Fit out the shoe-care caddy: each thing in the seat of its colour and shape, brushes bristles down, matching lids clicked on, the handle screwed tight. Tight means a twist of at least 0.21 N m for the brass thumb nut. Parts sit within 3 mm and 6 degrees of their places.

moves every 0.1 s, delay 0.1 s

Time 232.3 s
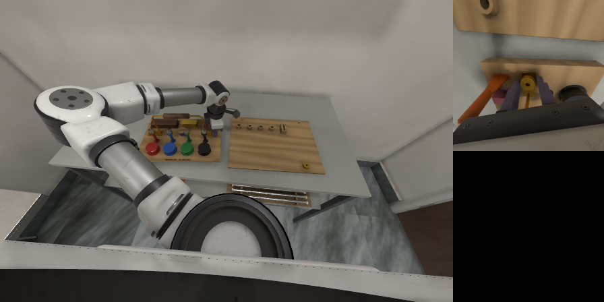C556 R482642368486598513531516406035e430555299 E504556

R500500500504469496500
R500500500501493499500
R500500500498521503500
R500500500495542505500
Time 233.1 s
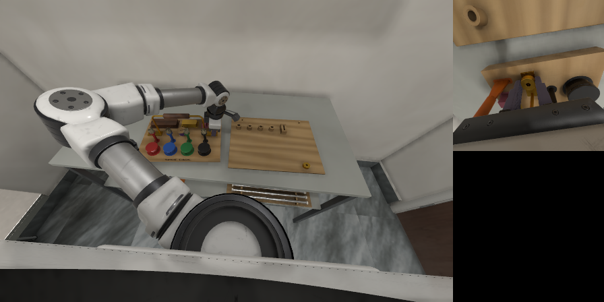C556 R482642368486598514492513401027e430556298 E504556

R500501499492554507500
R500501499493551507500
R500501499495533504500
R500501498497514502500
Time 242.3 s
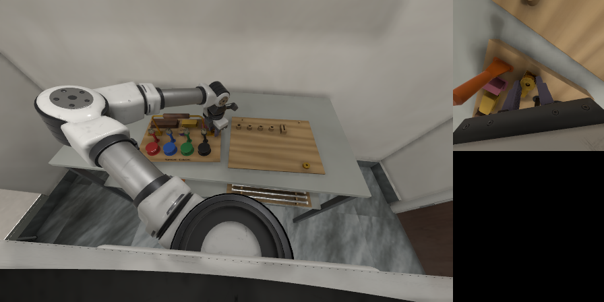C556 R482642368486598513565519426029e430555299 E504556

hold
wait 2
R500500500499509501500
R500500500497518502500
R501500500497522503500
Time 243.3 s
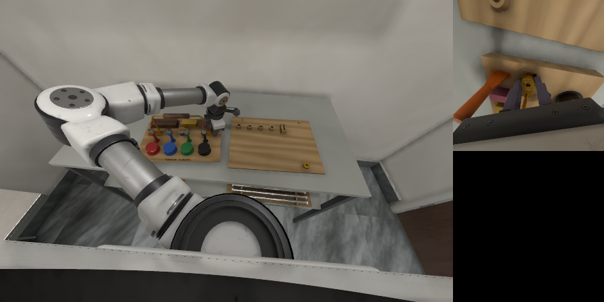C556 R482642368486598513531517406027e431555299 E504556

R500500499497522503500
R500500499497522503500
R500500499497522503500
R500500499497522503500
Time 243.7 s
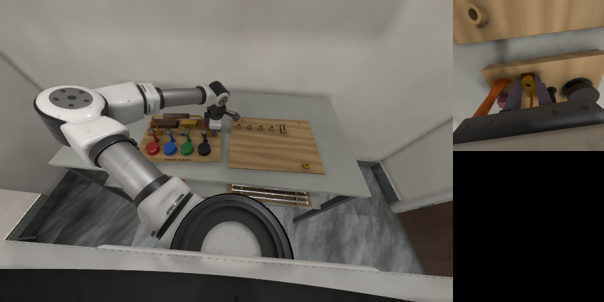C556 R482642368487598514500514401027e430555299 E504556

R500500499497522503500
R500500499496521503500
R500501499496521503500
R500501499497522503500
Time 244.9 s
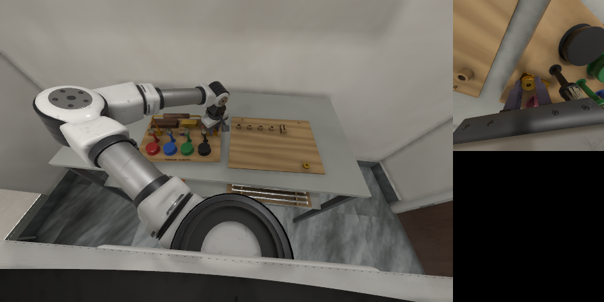C556 R483642368487598514425500434026e430555298 E504556

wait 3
R500500499499498500510
R500500499500493500508
R500500499502476498500
R500500499505458495500
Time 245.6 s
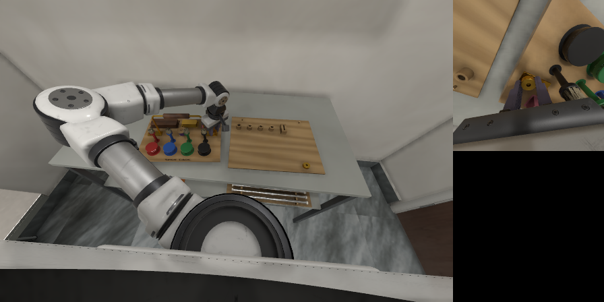C556 R483642368487598514427500431033e430555299 E504556

R500500500507448493500e499503500
R500500500507446493500
R500500500507446493500
R499500500507446494500
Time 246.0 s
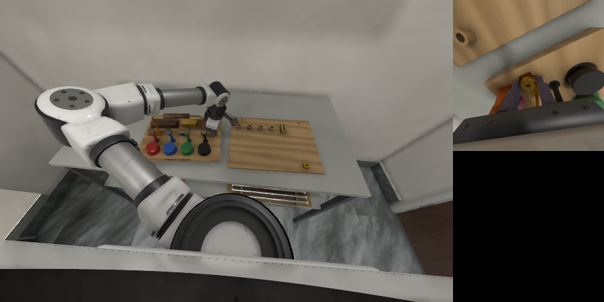C556 R483642368487598513484511402034e430556299 E504556

R499500500507446494500
R500500500507450494500
R500500500505467496500
hold
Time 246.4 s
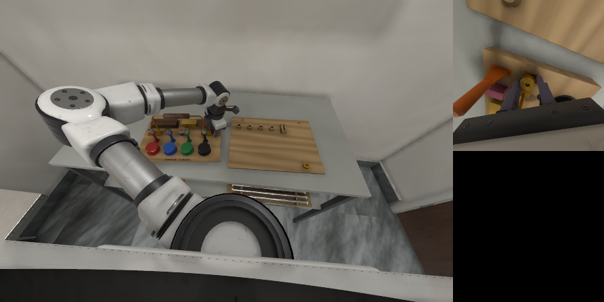C556 R482642368486598513555518418034e430555299 E504556

hold
R500500500500500500485
hold
hold
hold
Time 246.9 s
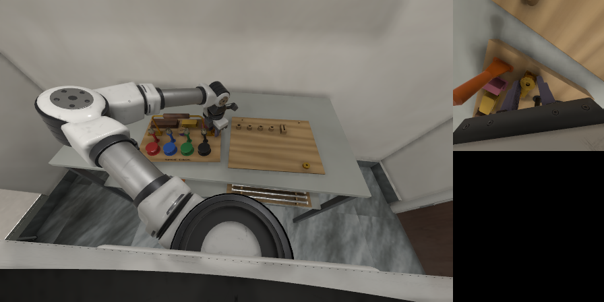C556 R482642368486598513565519426034e430555299 E504556

hold
hold
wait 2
R501500500499509501500
R501500500498517502500
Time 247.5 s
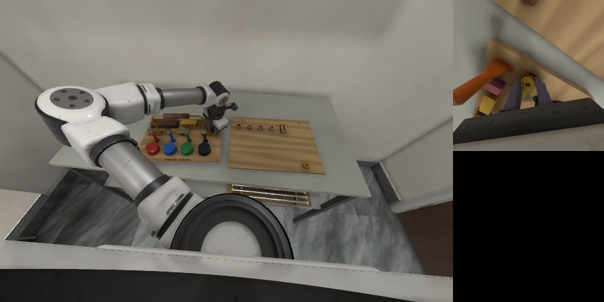C556 R482642368486598513564519426027e430555299 E504556

R501500500497522502500
R500500500497522503500
R500500500501495500500
hold
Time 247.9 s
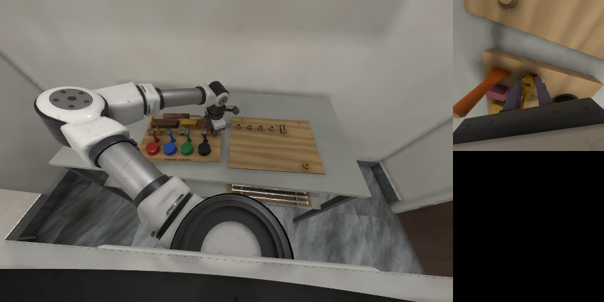C556 R482642368487598513542518411028e430556299 E504556

hold
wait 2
R500500500500502500500
R500500499500505500500
R500500499500505500500
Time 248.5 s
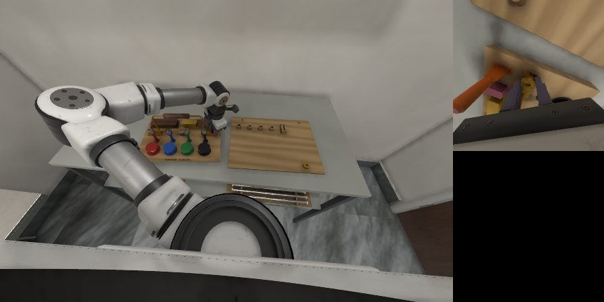C556 R482642368486598513553518417027e430555299 E504556

hold
hold
R500500499500502501510
R500500499500502501507
hold
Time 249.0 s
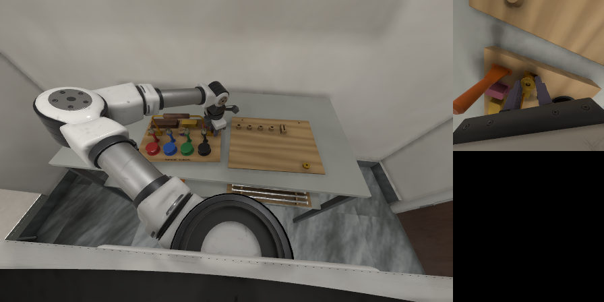C556 R482642368487598514550518415027e430556298 E504556

hold
hold
R500500501500500500500
hold
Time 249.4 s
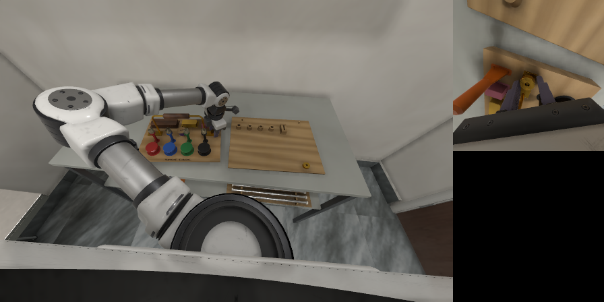C556 R482642368487598514549519415034e430555298 E504556

hold
hold
R499490500
R500480499
R503467498e501487494
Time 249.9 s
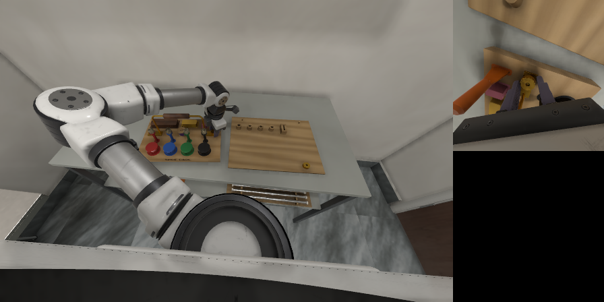C556 R482641368487598514549518415034e430555298 E504556

R508462497500500500509e498496495
R518470494500501500500e501500501
R529485489499503500500
R541498484498508499500
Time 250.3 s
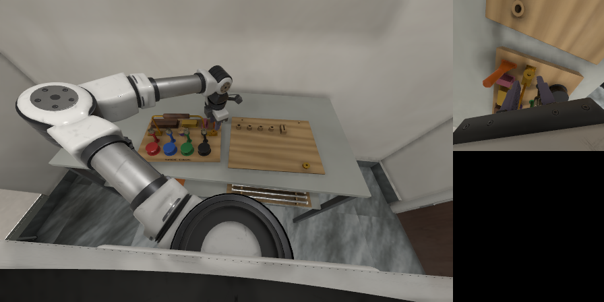C556 R486628366487598514549518415035e430552296 E504556

R550504481498513498500
R553506480497516498500
R554506480497516498500
R554506480497516498500
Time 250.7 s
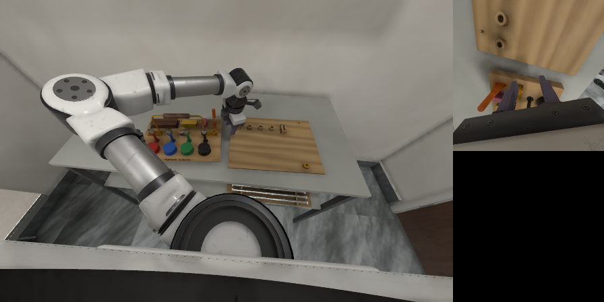C556 R505628359491599513535515408043e435552303 E504556

R554506479497517498500
R553506479497517498500
R553507479497516498500
R553507479497516498500
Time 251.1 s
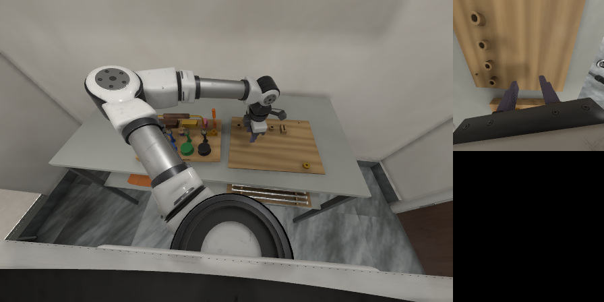C556 R527631351496599510513511401043e446554314 E504556

R553506479497516499500
R553506479496516499500
R553506480496516499500
R553506480497516499500
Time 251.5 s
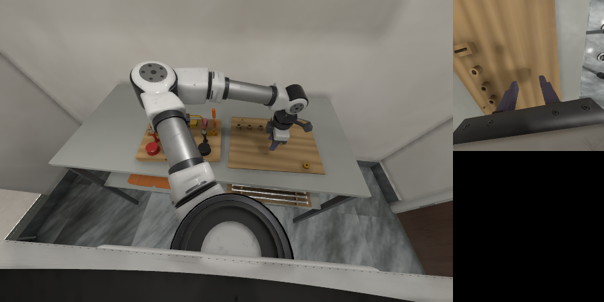C556 R548633343499600506490506401043e461558325 E504556

R553506479497516499500
R552507479498512499500
R550507481498507500500
R545510483499503500500
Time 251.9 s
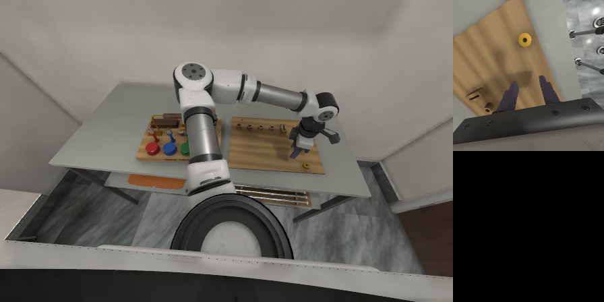C556 R570636334501600502470502405043e480562333 E504556

R538513486
R523515492
R510514496
R502509499
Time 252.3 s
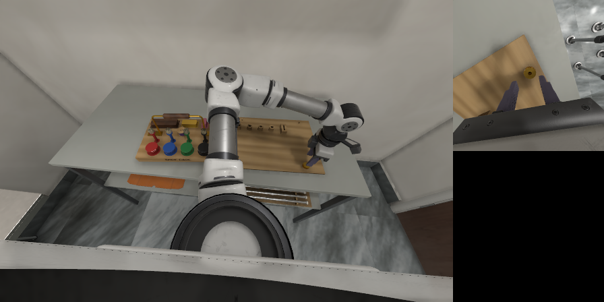C556 R586641329500600501467501406043e497565336 E504556

R500504500
hold
hold
hold
R499508498500501500500
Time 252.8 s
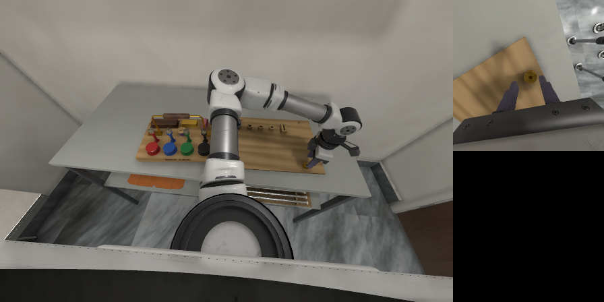C556 R586643328501600501467501406043e497566336 E504556

R498516496500502500500
R499518496
R500514498
R500508500
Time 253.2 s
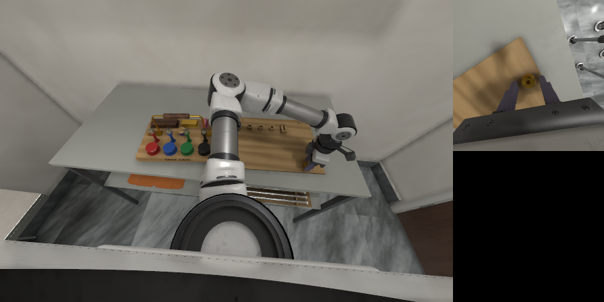C556 R586649327501600501466501406043e497569336 E504556

hold
hold
R500500500
R500500500500500500477
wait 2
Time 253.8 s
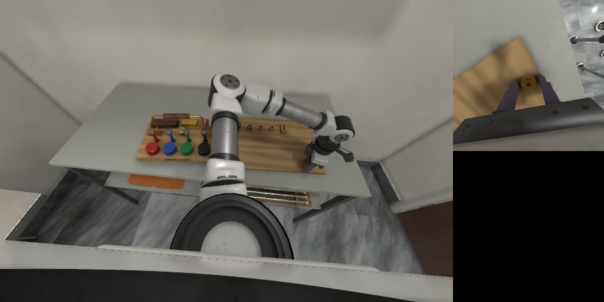C556 R586650327501600501466501406043e498570336 E504556

hold
hold
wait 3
R500490500500500500504
R499478500
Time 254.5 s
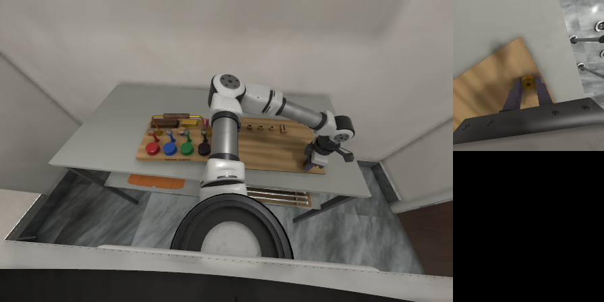C556 R586650327501600501466501406028e498570336 E504556

R498462501
R496451501
R492445502500499500500
R486446503
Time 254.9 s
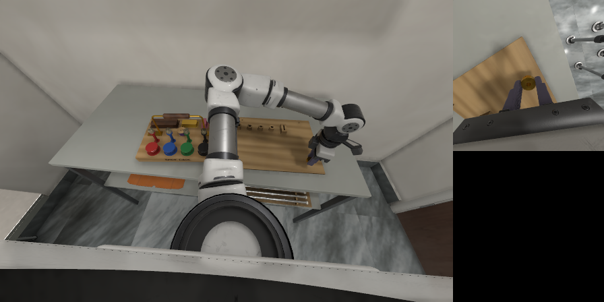C556 R585637328501600501466501406028e495563335 E504556

R481450504500497501500
R476454506500496501500
R471461507500494500500
R466468508500493500500
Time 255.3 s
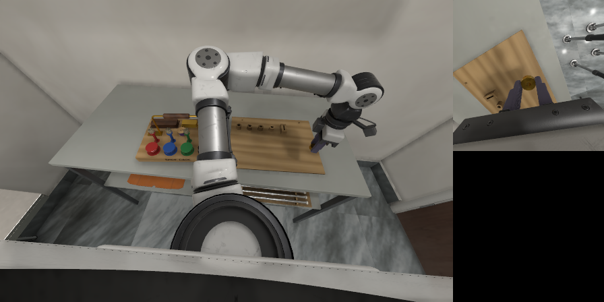C556 R578616329501600501469502405028e487552331 E504556

R461475509500493500500e462492487
R457480510500492501500e459506490
R452487511499491500500e456517490
R449492512499490500500e453514485
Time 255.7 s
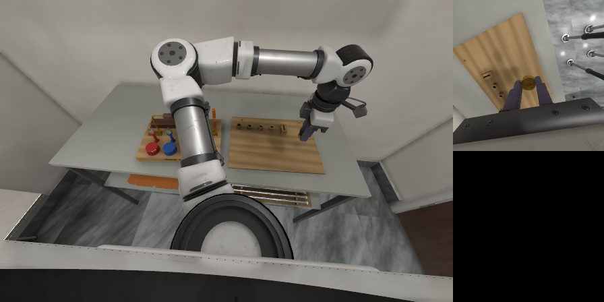C556 R562605332501600502479502402028e471549326 E504556

R445496513500489500500e450507477
R444497513500489501500e452504473
R443499513500489501500e453503469
R443499513500490501500e457498465
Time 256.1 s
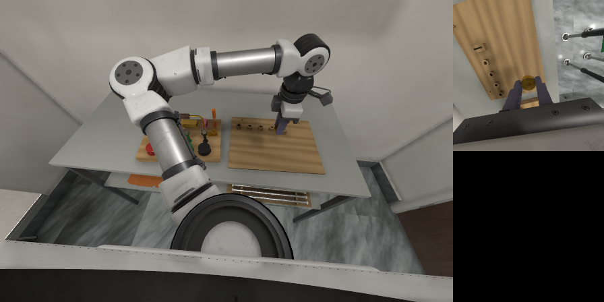C556 R540602337501600501494502400028e451554318 E504556

R443498513500489500500e460498463
R443498513500489500500
R443498513500489500500
R443499514500489501500
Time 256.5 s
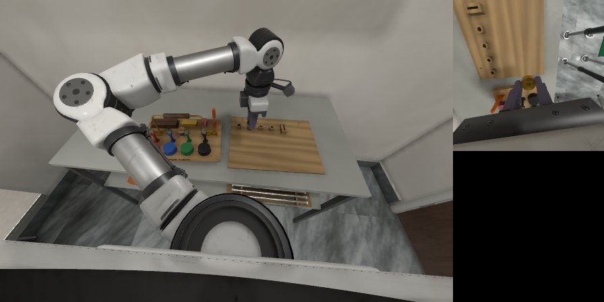C556 R517602342501600501509501400028e435554303 E504556

R444498514500489501500
R444498513500489500500
R443498513500489500500
R443498513500489500500
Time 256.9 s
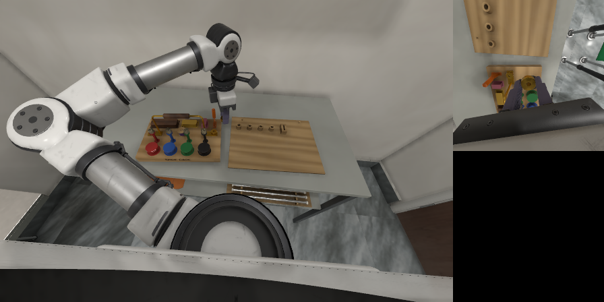C556 R493601348501600501524501403028e424557290 E504556

R443499514500490501500
R443499514500490501500
R443498514500489500500
R443498513500489500500
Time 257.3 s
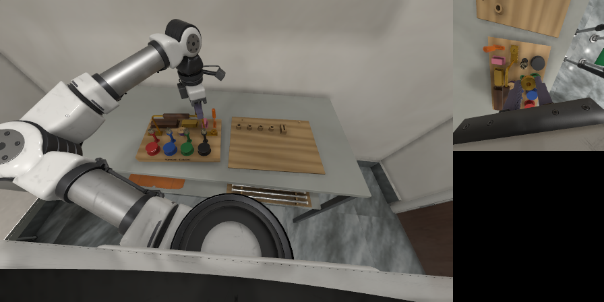C556 R470600353500600501538501408028e418559279 E504556

R443498513500489500500
R443498514501489501500
R443498514501489501500
R443498514500489501500
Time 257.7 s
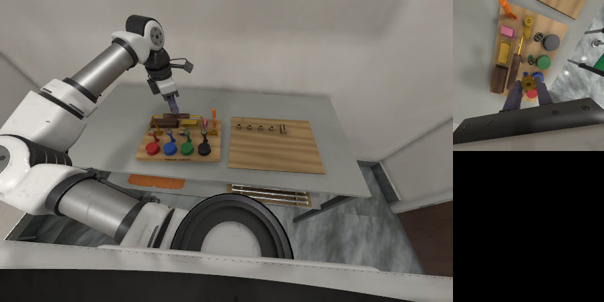C556 R446600358501600501552501415028e416560274 E504556

R444498513500489500500
R446499513500490501500
R453504512500492501500
R462512510500493501500
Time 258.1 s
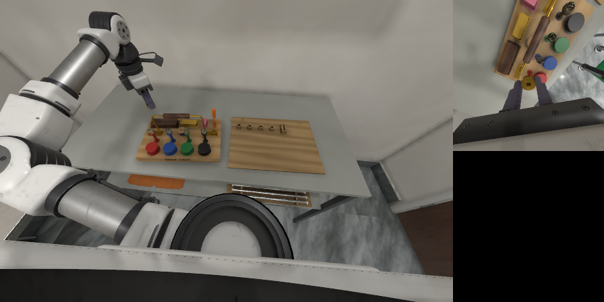C556 R423599363500600501565500424028e416560274 E504556

R470526508
R476537506
R483548505501500500500
R488553504
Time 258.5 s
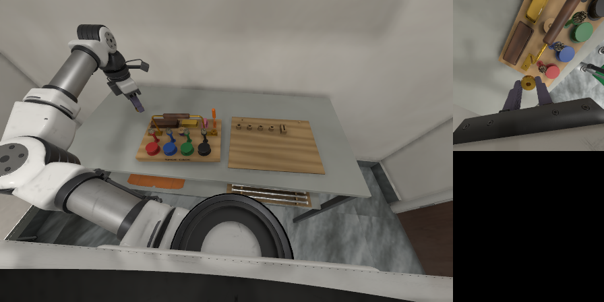C556 R410608366500600501569501428028e416565277 E504556

R493554502
R497549501
R499537500
R500524500
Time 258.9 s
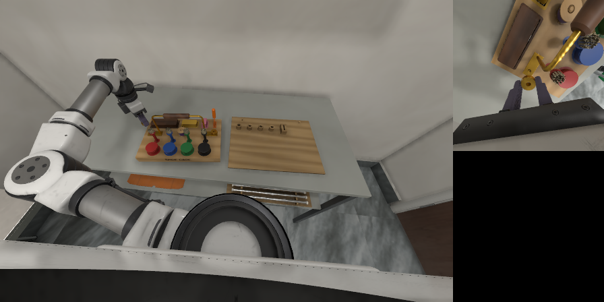C556 R406630367500600501569501428028e415575276 E504556

R500511500
R501504500
R500500500
R500500500
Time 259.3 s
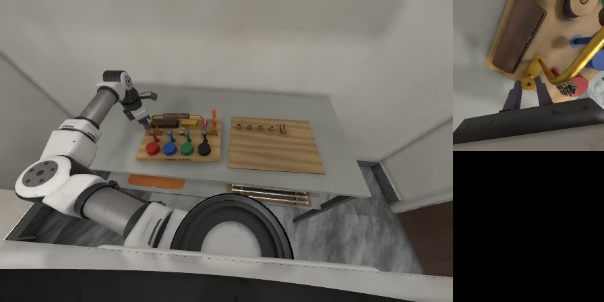C556 R406636367500600501569501428028e414579276 E504556

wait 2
R500502499
R501505499499500500500
R500507499
R500506500
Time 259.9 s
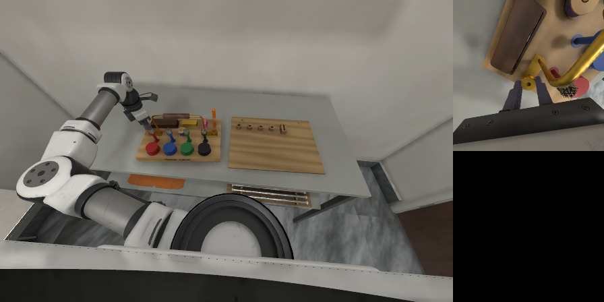C556 R406638367500600501569501428028e414579276 E504556

R500505500
R500504500
R500505500
R500505500
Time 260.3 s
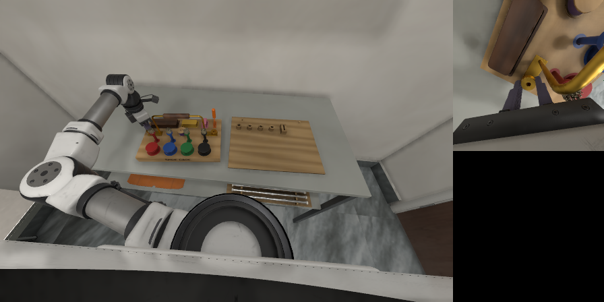C556 R406640367500600500569501428028e415580277 E504556

hold
R500501500
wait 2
R500501500500522500500
R500501500500544500500
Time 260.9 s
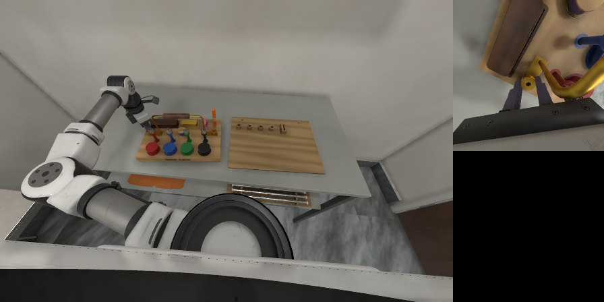C556 R406641367500600501569501428028e414581277 E504556

R500501500500555500500
R500501500500552500500
R500501500500534500500
R500501500500514500500
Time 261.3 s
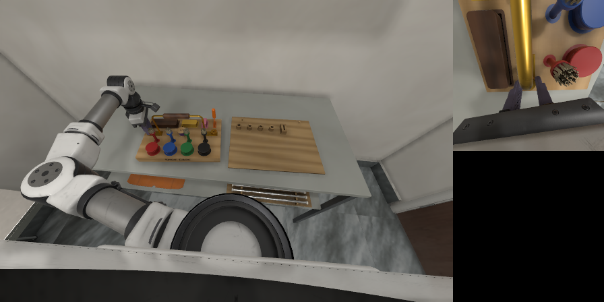C556 R406641367500600501511501401028e414580277 E504556

R500501500500503500500
hold
hold
R500501500500497500510
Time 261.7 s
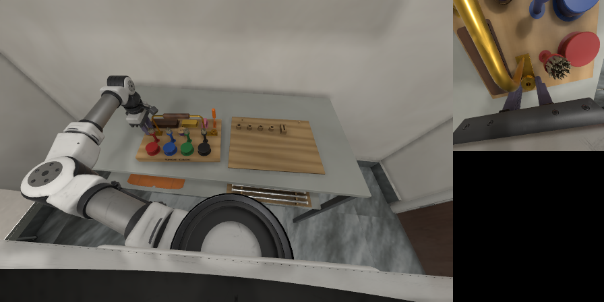C556 R406641367500600500498500400028e415580277 E504556

R501500500500492499507
R501500500500475499500
R500500500500457499500
R500500500500447500500
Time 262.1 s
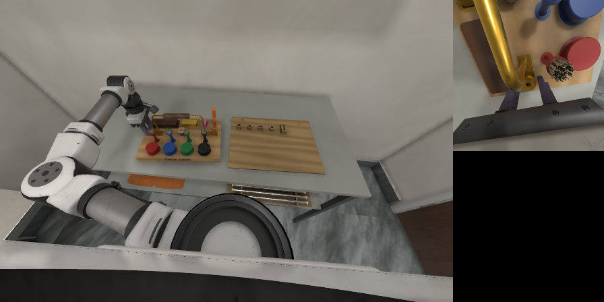C556 R406641367501600500512500401038e415580277 E504556

R500500500500449500484
R500500500500469500500
R500500499500493500500
R500500499500521500500
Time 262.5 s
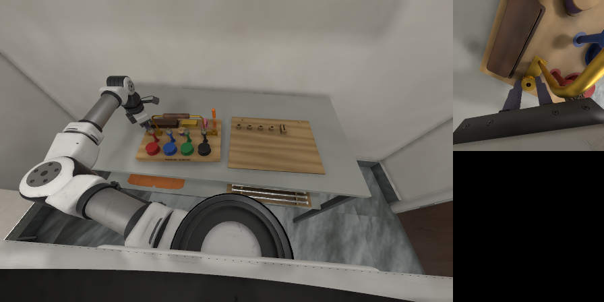C556 R406641367501600501568500427028e414580276 E504556

R500500499500542500500
R500500499500553500504
R500500500500555500500
R500500500501556501500
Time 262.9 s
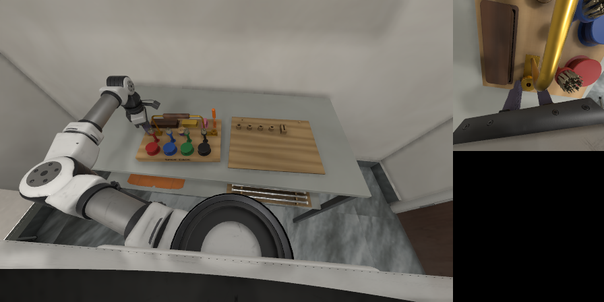C556 R406641367501600501529501404028e414580276 E504556

R500500500501556501500
R500500500501555500500
R500500500500551500510
R500500500500532500507
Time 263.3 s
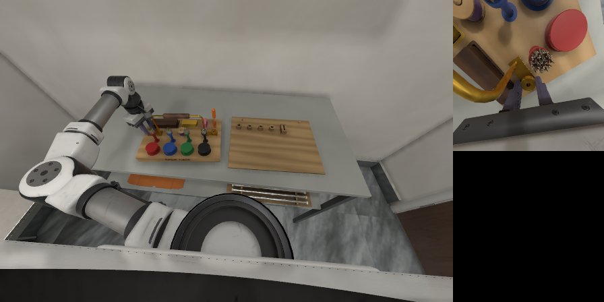C556 R406641367500600501453501412028e414580276 E504556

R500500500500507500500
R499500500500478500500
R499500500500457500500
R500500500500447500500
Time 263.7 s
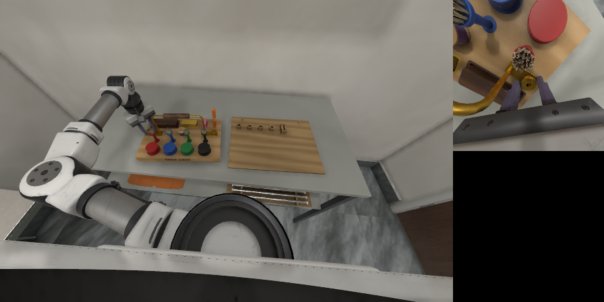C556 R406641367501600500440501420035e415580277 E504556

R500500500500446500500
R500500500500445500500
R500500500500445500500
R500500500500445500500
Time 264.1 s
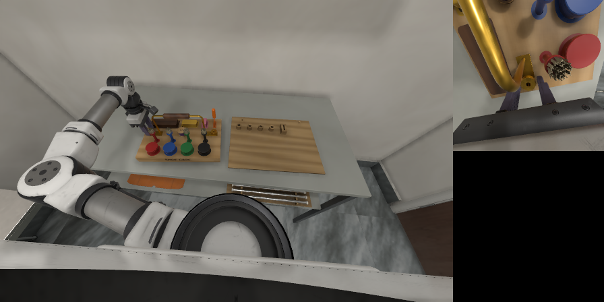C556 R406641367500600501510501401035e414579276 E504556

R500500500499449499486
R500500500500468499500
R501500500500493500500
R501500500500522500500
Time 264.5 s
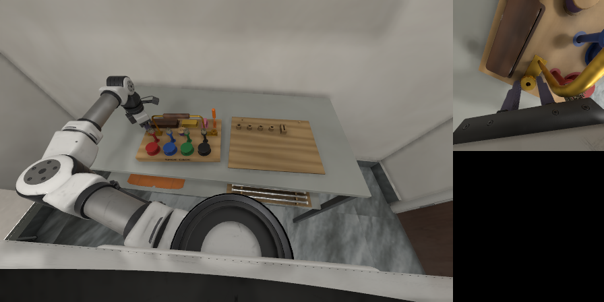C556 R406641367501600501569500427027e414579276 E504556

R501500500500543500500
R500500500501553500500
R500500500501555500500
R501500500501555500500
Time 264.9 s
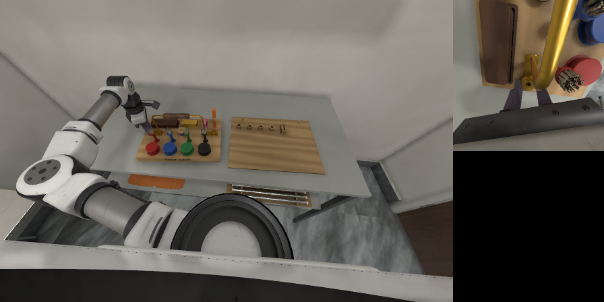C556 R406641367501600501528500404026e415579277 E504556

R501500500501555500500
R501500500501555500500
R501500500501552500510
R501500500501532500508
